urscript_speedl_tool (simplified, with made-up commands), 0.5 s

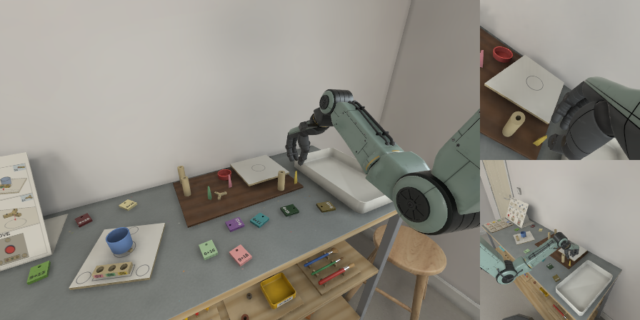R 198 379 717, -1 100 0, -37 0 93, 20, tips 19 37 149, 31 76 150, 8 76 150, -13 48 80. Base. Camera 500, -2 46 89, 100 5 0

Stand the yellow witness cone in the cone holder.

speedl(in_tool([-0.005, 0.000, 0.025, 0.00, 0.00, 0.03]), a=5)
rq_move(211)
set_thumb([0.000, 0.000, 0.000])
set_index([0.000, 0.000, 0.000])
set_middle([0.000, 0.000, 0.000])
set_ring([0.000, 0.000, 0.000])
set_base([0.000, 0.000, 0.000])
